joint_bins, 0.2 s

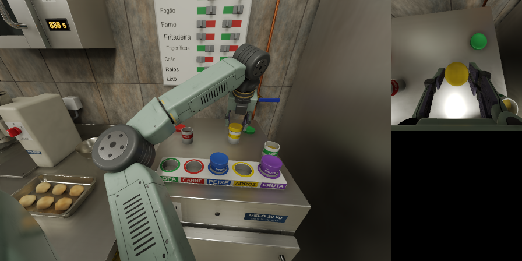R joints -74 111 62 95 84 99 -48, 732 203 88, 38 16 -91, 37 -93 0, 51. Torso joints 620. Base. Camera 231 51 344, 71 49 -50, 56 -83 0

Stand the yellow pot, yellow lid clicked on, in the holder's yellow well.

127 126 130 132 130 126 126 90 128 128 128 128
